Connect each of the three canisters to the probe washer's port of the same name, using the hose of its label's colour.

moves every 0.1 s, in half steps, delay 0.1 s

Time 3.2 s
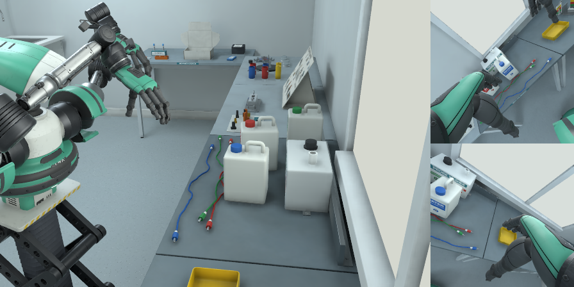C525 R452595504500600500593500464096t515488623i521606624m504606625r487607622l472604602e391574442 L425587580499600501407499537096t515512623i521394624m504394625r487393622l472396602e384596648

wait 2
Li501500500r500511501l500502501
Li502500500m501500500r500542494l502524507
Li502500500m502500500r502563467l506554496
Lr503551448l507561468
Ll505539455
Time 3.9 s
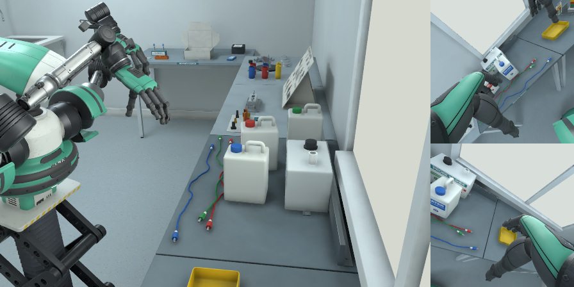C525 R452595504500600500593500464096t515488623i521606624m504606625r487607622l472604602e391574442 L425587580499600501407499537096t515512623i523395624m505394625r488449603l476437606e384596648

Ll501511465
Ll500499483
Lr500500495
B502496497
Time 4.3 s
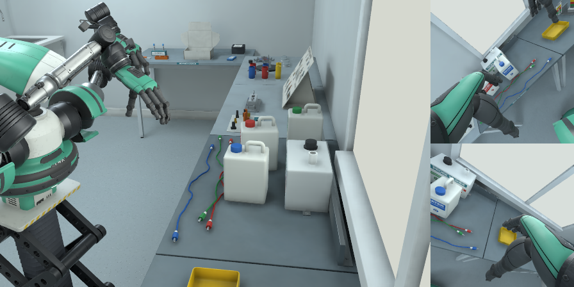C525 R452595504500600500593500464096t515488623i521606624m504606625r487607622l472604602e391574442 L425587580499600501407499537096t515512623i523394624m506394625r490460570l478461562e384596648

B506487488
B512474475
B517461463
B521451455
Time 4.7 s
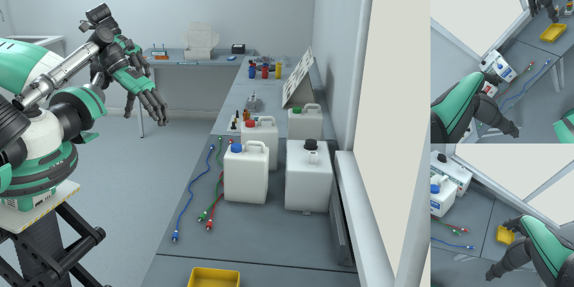C525 R451595494500600499592500460096t515488623i521606624m504606625r487607622l472604602e385574429 L428587571500600500409500541096t515512623i523394624m506394625r490460566l478461560e392596635

B524444449
B525441446
B524442446
B522446450
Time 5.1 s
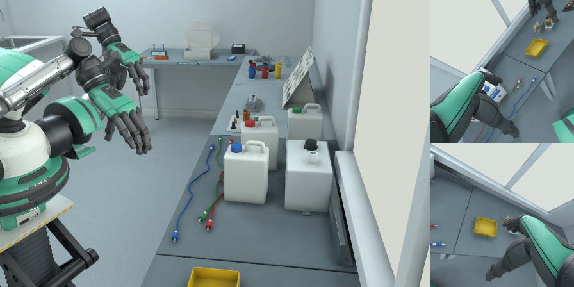C525 R445595451499600500585501447096t515488623i521606624m504606625r487607622l472604602e369574399 L433587531499600501416499554096t515512623i523394624m506394625r490460566l478461560e407596602

B519454457
B515464466
B510477478
B505490490
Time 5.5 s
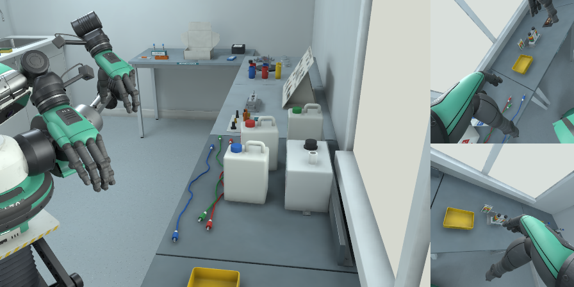C525 R434595420500600501578501437096t515488623i521606624m504606625r487607622l472604602e356574380 L432587501500600501423499564096t515512623i523394624m506394625r490460566l478461560e414596579

hold
hold
hold
hold
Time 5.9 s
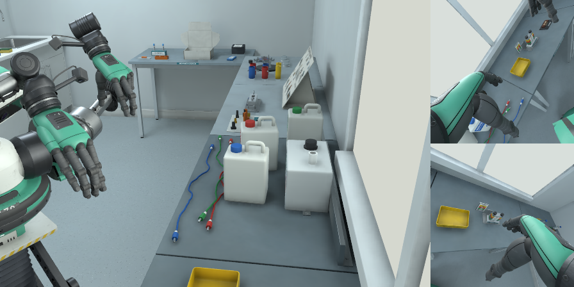C525 R434595421499600500577500437096t515488623i521606624m504606625r487607622l472604602e356574380 L432587501500600500423499564096t515512623i523394624m506394625r490460566l478461560e414596578

hold
hold
L500500503
hold
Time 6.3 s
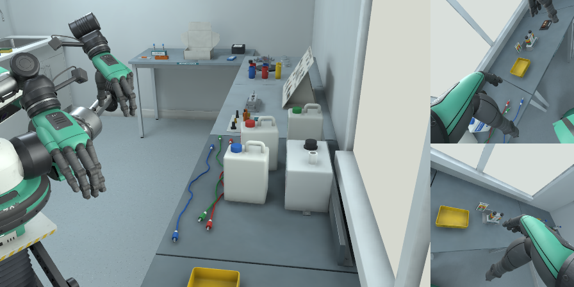C525 R434595419500600500577500437096t515488623i521606624m504606625r487607622l472604602e356574380 L432587500500600501423499564096t515512623i523394624m506394625r490460566l478461560e414596578

hold
hold
L513504506500488500500t500495501i500509501m500506500e482500506
L527512517500478500500t500489501i500514501m500511500e464500512
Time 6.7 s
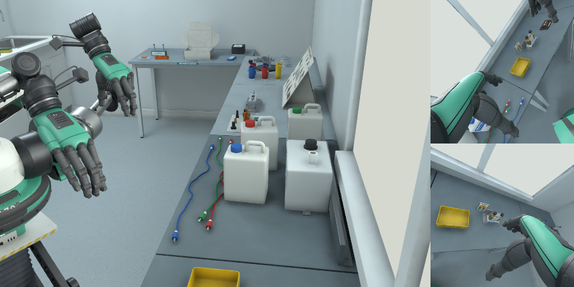C525 R434595420500600500577500437096t515488623i521606624m504606625r487607622l472604602e356574380 L432587500500600501423499564096t515512623i523395624m506394625r490460566l478461560e413596578

L542518527500468500500t500489501i501514500m500512500e454502514
L552522535500462500500t500488500i501511500m500512500e444498514
L561528540501460498500t500488500i500512500m500512500e449500512
L564530542501460498500t500487500i500513500m500512500e461504509
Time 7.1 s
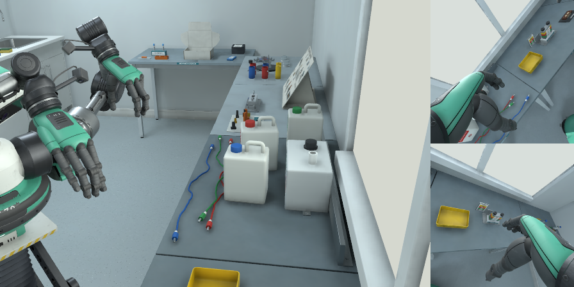C525 R434595420499600500577500437096t515488623i521606624m504606625r487607622l472604602e356574380 L442591506499600500410499544072t515498624i524412625m506409625r490460566l478461560e403596581

L564532542501460498500t500487500i500511500m500512500e471504507
L565534544501460498500t500489500i500505500m500510500
L565532544501460498500t500497500i500503500m500505500
L566530542501460498500t500498500i500501500m500503500
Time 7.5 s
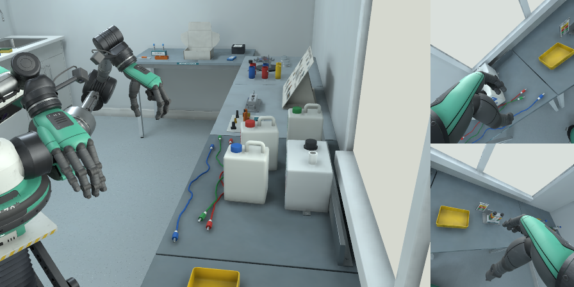C525 R434595420500600500577500437096t515488623i521606624m504606625r487607622l472604602e356574380 L455598515499600500401499517044t515483624i524424625m506423625r490460566l478461560e398596582

L568528540500460497500t500499500i500502500l500500499
L569528539500460497500t501489498i499506499m500506498r500499498l501500498
L570528537501460498500t500499500i500501500m500501500r500499500l501500500
L572526536501460498500t500501500i500498500
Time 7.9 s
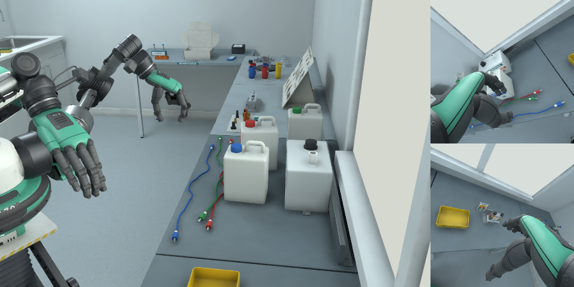C525 R434595420500600500577500437096t515488623i521606624m504606625r487607622l472604602e356574380 L469604523499600500401499489035t516478624i523429625m506427624r490460565l479461559e398592580

L573526534501460498500t499504501r500500501l500500501
L573526534501460498500
L573526534501460498500
L573526534501460498500
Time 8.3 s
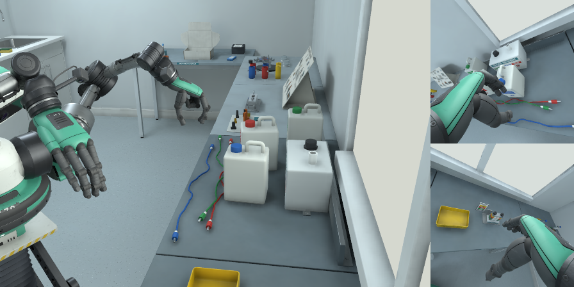C525 R434595420500600500577500437096t515488623i521606624m504606625r487607622l472604602e356574380 L484609530499600500408499461041t515481624i524425625m506426625r490460566l479461560e404587577

L574528536501458498500
L574528533500458497500
L573528534500460497500
L573528534501460498500
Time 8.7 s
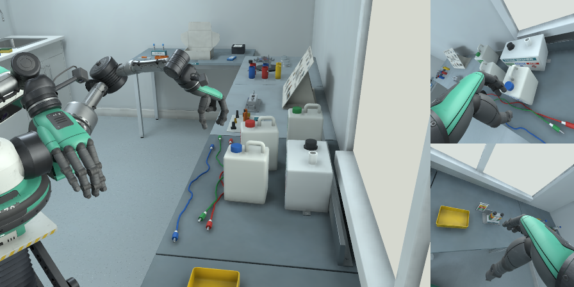C525 R434595420500600500577500437096t515488623i521606624m504606625r487607622l472604602e356574380 L499615537499600500423499436041t515481624i524425625m506426625r490460566l479461560e415584573

L571528533501460498500e562498469
L573530531501460498500e565502465
L570532532501460498500e565508463
L567536532500460500500e563514461
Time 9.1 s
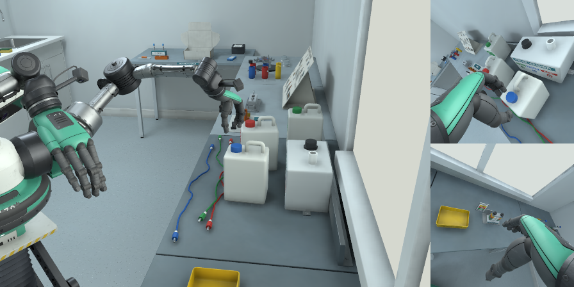C525 R434595420500600500577500437096t515488623i521606624m504606625r487607622l472604602e356574380 L516622545499600500447500415041t515481624i524425625m506426625r490460566l479461560e429585566

L558536530500460497500e557510459
L548532524500462497500
L531528516501468498500
L519522508501474498500
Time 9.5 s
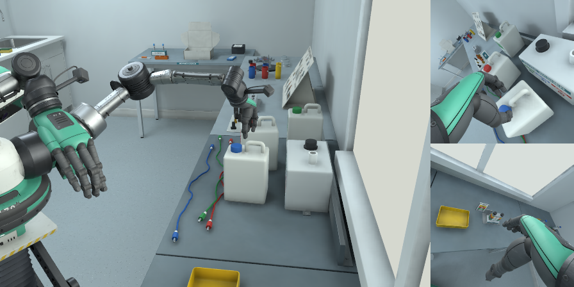C525 R434595420500600500577500437096t515488623i521606624m504606625r487607622l472604602e356574380 L525628550499600500469500405041t515481624i524425625m506426625r490460566l479461560e439586557

L507514504
hold
L500498500500500500500
L500498500
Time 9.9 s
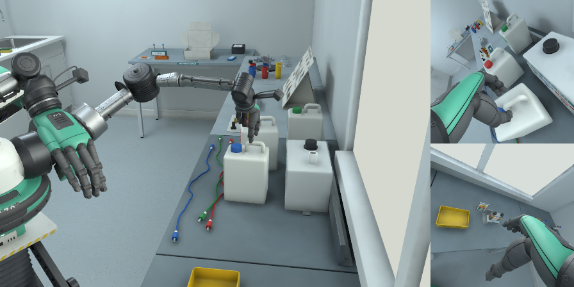C525 R434595420500600500577500437096t515488623i521606624m504606625r487607622l472604602e356574380 L527631551500600500478500403041t515481624i524425625m506426625r490460566l479461560e441586555

hold
L498502499t500496500i500502500m500503500
L493518499498500499500t500494500i500504500m500505500
L489534501t500494500i500504500
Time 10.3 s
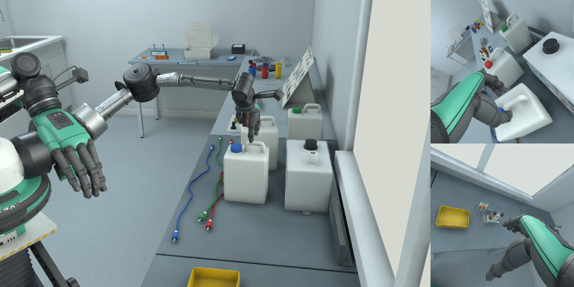C525 R434595420499600500577500437096t515488623i521606624m504606625r487607622l472604602e356574380 L527631550500600500478500402038t515479625i524426625m506427625r490460566l479461560e441587556

L492546501t500495500i500504500m500505500
L497546500t500495500i500504500m500505500
L498536499t500496500i500504500m500505500
L500520497t500496500i500504500m501505500
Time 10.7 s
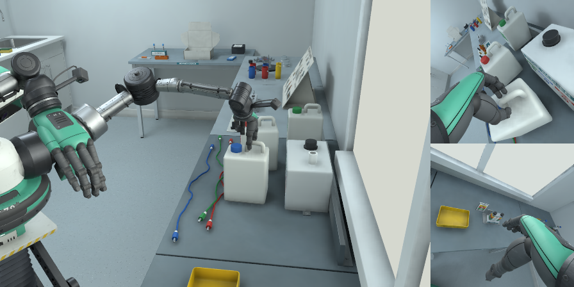C525 R434595420500600500577500437096t515488623i521606624m504606625r487607622l472604602e356574380 L526640551500600500478500402025t515473625i524431625m506434625r490460566l479461560e440591558

Lt500496500i500504500m501505500
Lt500496500i500504500m500505500
Lt500495500i500504500m500505500
Lt500495500i500504500m500501500
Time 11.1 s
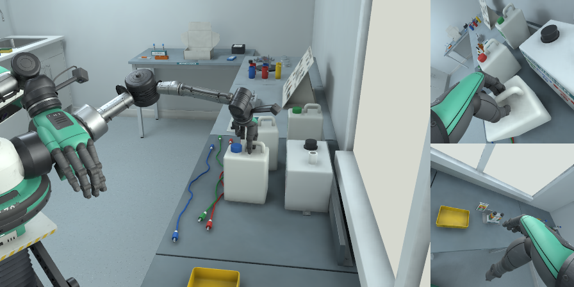C525 R434595420500600500577500437096t515488623i521606624m504606625r487607622l472604602e356574380 L526642550500600500478500402015t515468625i524436625m506439626r490460566l479461560e441592559

Lt500495500i500505500
Lt500495499i500505500
Lt500495500i500505500
Lt500496500i500505500
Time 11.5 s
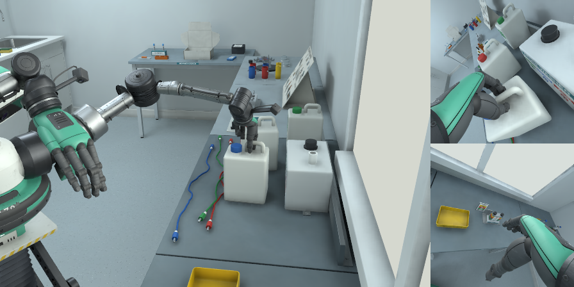C525 R434595420500600500577500437096t515488623i521606624m504606625r487607622l472604602e356574380 L526642550500600500478500402007t515462624i524442625m507439626r490460566l479461560e441592559

Lt500496500i500505500
Lt500496500i500505500
Lt500492497i499503498m499505498r500500499l500500499
Lt502481491i498507496m499511495r500500497l500500497
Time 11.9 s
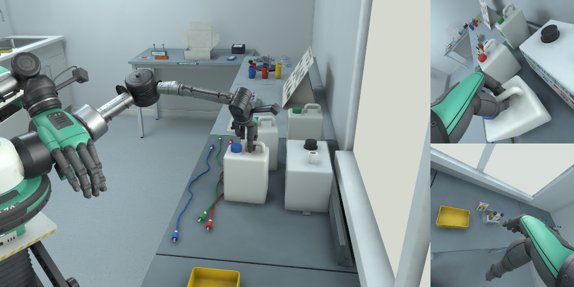C525 R434595420500600500577500437096t515488623i521606624m504606625r487607622l472604602e356574380 L526642550500600500478500402001t516459625i524447626m507439626r490460566l479461560e441592559

Lt503471485i497512494m499515493
Li497512494m499515492r500500497l501500497
Lm499515492r500500497l501499497
L497496503t505471484i496513493m499517491
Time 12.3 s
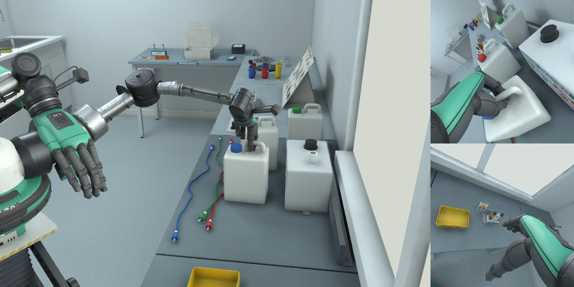C525 R434595420499600500577500437096t515488623i521606624m504606625r487607622l472604602e356574380 L526642550500600500478500403000t515454623i523449624m506441625r490460563l479461556e441592558

L496492505t506468481i497515492m499519490r500500497l500500498
L494486508t507464476i497518490m498521488r500500497l500500498
L486476517t509462474i500521489m498521488l500500498
L480468525r500499497l500499498
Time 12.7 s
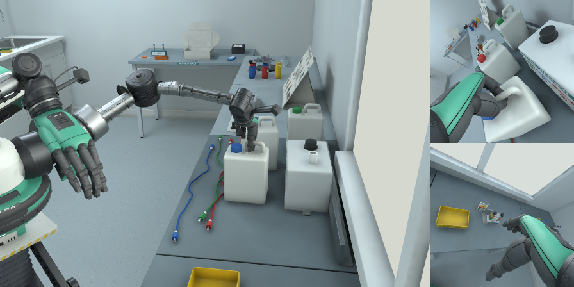C525 R435595419499600500577501436096t515488623i521606624m504606625r487607622l472604602e356574380 L526642551500600500477500403000t513453622i521449624m505442624r491460559l479460553e440592559

L478456526t508464476i496519490m500522487
L482450519r499499498l500499499
L487446510t507464475i496519490m499520488r499499499l500499499
L492444501
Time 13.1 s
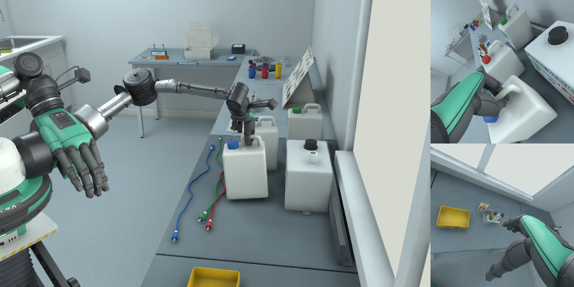C525 R435595421499600500577501437096t515488623i521606624m504606625r487607622l472604602e356574380 L523637556500600500478499402000t514452621i523449624m506443625r490459557l478459552e437591562

L493440496r500498499
Le499484492
hold
L493480499
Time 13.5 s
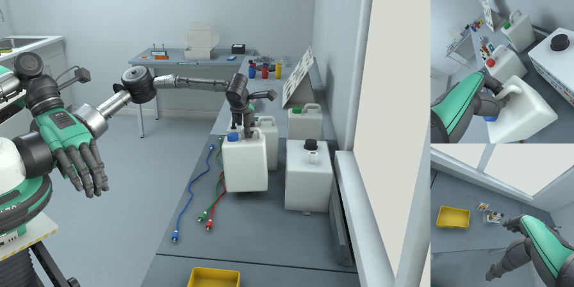C525 R435595420499600500577501437096t515488623i521606624m504606625r487607622l472604602e356574380 L523633555500600500478500402000t515452621i524449624m508443625r490457556l478458551e437589561

L494478498
L492476491
L491478480
L491478467
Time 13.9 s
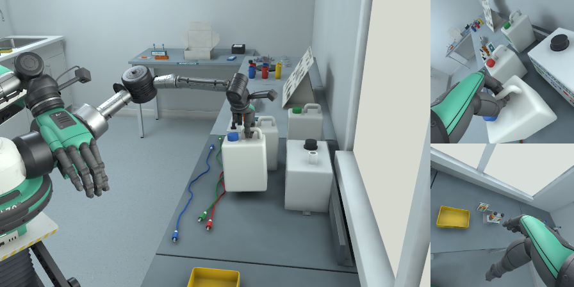C525 R435595420499600500577500437096t515488623i521606624m504606625r487607622l472604602e356574380 L523633554501600500478500402000t515451621i524449624m508443625r490457556l478458551e437589561

L490480455
L491480445
L490480437
L490478424
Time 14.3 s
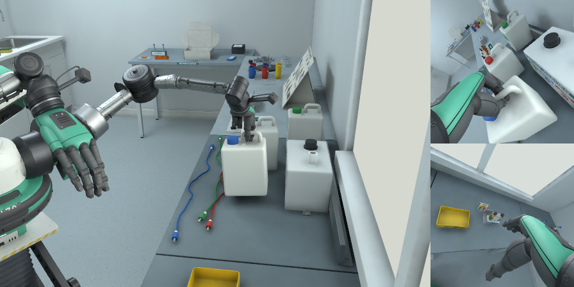C525 R435595420499600500577501437096t515488623i521606624m504606625r487607622l472604602e356574380 L523633546500600500478500402000t515451621i524449624m508443625r490457556l478458551e440587557

L489478416
L489478410
L489476410
L490476411497500500500
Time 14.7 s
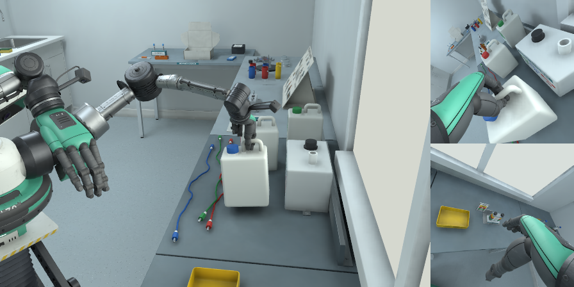C525 R435595420499600500577501437096t515488623i521606624m504606625r487607622l472604602e356574380 L522633526500600501478501402000t515451621i524449624m508443625r490457556l478458551e444582548

L489476413
L490478414
L490476414
L490476421
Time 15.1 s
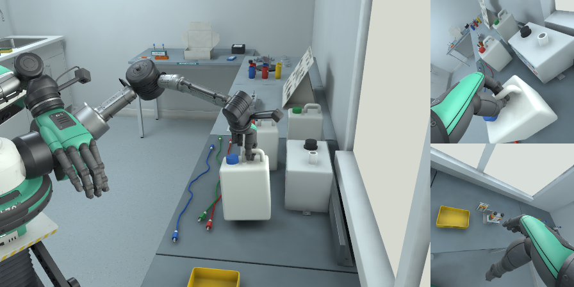C525 R435595420499600500577501437096t515488623i521606624m504606625r487607622l472604602e356574380 L521633511500600500478500402000t515451621i524449624m508443625r490457556l478458551e448579536

L491476430
L492478444
L490478455
L490478468498498499500
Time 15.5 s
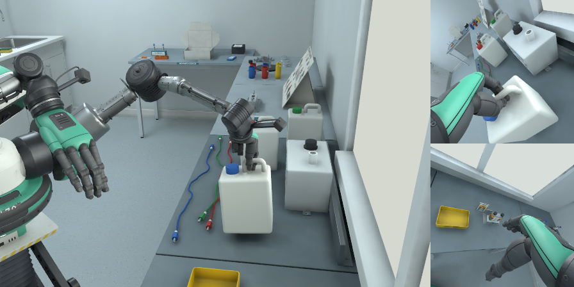C525 R435595420499600500577501437096t515488623i521606624m504606625r487607622l472604602e356574380 L521633497500600500478500402000t515451621i524449624m508443625r490457556l478458551e450577527

L492480478
L493494489
L494508495
L494514501499500502500
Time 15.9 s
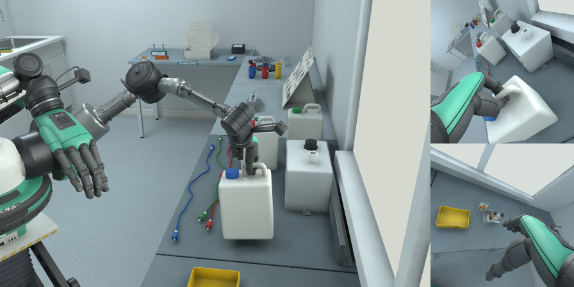C525 R435595420499600500577501437096t515488623i521606624m504606625r487607622l472604602e356574380 L520635493501600500479500402000t515451621i524449624m508443625r490457556l478458551e451578524

L494510501
L500502497
L506502489
L513504485
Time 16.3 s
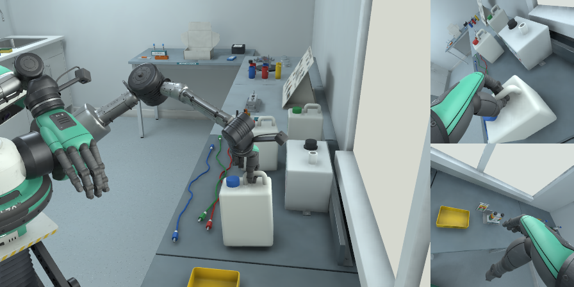C525 R435595420499600500577501437096t515488623i521606624m504606625r487607622l472604602e356574380 L522640492500600500479500402000t514451621i524449624m508443625r490457556l478458551e452579522

L518508484
L519508487
L513506490
L508502499
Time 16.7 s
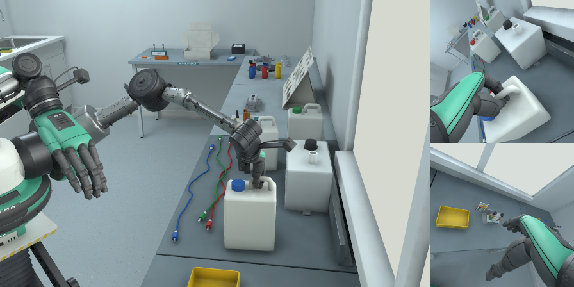C525 R434595419499600500577501437096t515488623i521606624m504606625r487607622l472604602e356574380 L525642488500600500479500402000t514451621i524449624m508444624r490457556l478458551e454582516

Lt508466477
hold
L505504507
L505520507t506473484i496514493m497514492
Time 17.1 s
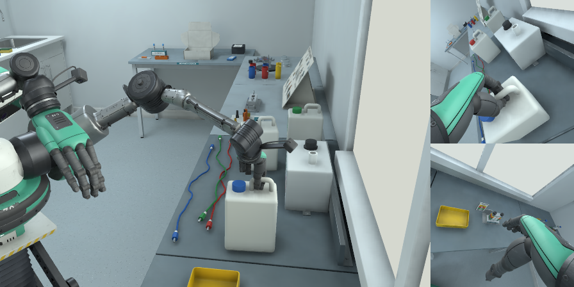C525 R434595420500600500577500437096t515488623i521606624m504606625r487607622l472604602e356574380 L526642487501600500479500402000t514451621i524449624m508444624r490457556l478458551e454582516

Lt502490496i499505498m499505498
L505520509t501500500i500499500m501499500
L508520512500500503500t502501500i500497501m503498501e505512509
L510518513t502500499m501497500e507514511
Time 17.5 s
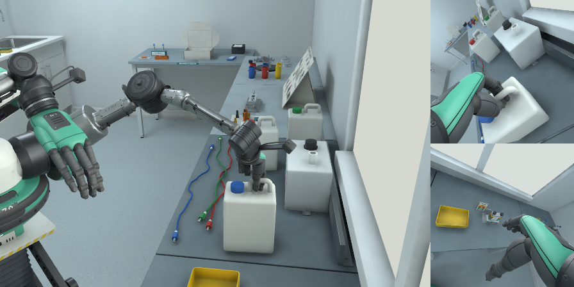C525 R433595419500600500577500437096t515488623i521606624m504606625r487607622l472604602e356574380 L525642487501600500479500402000t512455622i524450623m507444623r490457556l478458551e455583516

Lt503499499i500496500m501497500
Lt504503500i501492501m501493501r500501501l500501501
Lt506513501i501483501m500488501r500501502l500501504
Lt507523502i501478501m500482501r500502506l500501503
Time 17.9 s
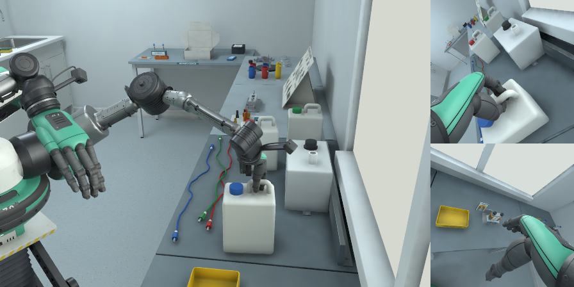C525 R434595420500600500577500437096t515488623i521606624m504606625r487607622l472604602e356574380 L526643487501600500479500402004t510461622i524445624m508440623r490458556l478459552e455583516

Lt508526502i500477501m500480501r500501504l501502505
Lt506524502i499481501m498483502l500500503
Lt505520501i499487500m497487501r500502503l500500503
L499516502t503515500r500502503l500500502
